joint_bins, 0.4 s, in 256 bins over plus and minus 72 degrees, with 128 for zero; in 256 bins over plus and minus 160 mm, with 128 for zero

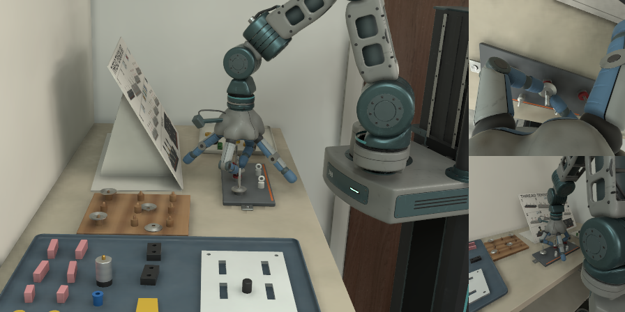R joints -56 92 11 127 1 42 97, 399 -43 21, 0 -1 -100, -69 -73 1, 22, tips 0 -20 128, 126 0 136, 0 21 127, -128 0 134. Torso joints 548. Base. Camera 872 1170 504, -34 -89 -32, -94 34 4

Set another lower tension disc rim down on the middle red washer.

128 128 130 129 128 125 128 11 128 128 128 128 128 128 128 128 128 128 128 128 128 128 128 128
